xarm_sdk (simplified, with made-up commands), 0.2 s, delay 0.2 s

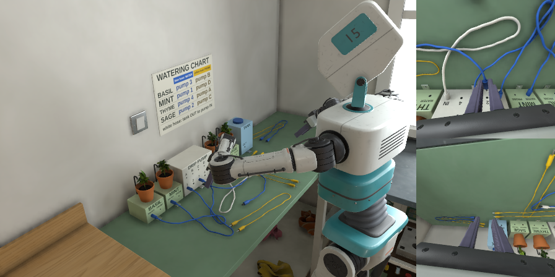R 476 -230 175, 67 0 -74, 0 100 0, 32. L 576 295 62, 36 17 -92, -41 91 0, 14. Base. Camera -502 1090 955, 72 -54 -44, -62 -78 -6
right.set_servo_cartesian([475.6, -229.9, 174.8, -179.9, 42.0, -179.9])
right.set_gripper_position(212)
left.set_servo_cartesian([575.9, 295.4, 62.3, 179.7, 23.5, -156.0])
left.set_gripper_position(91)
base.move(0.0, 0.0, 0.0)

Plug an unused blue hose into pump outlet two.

right.set_servo_cartesian([475.9, -230.1, 174.5, -179.9, 42.0, -179.9])
left.set_servo_cartesian([610.6, 315.7, 50.8, 179.9, 23.6, -166.6])
left.set_gripper_position(2)
base.move(0.1, 0.0, 0.0)
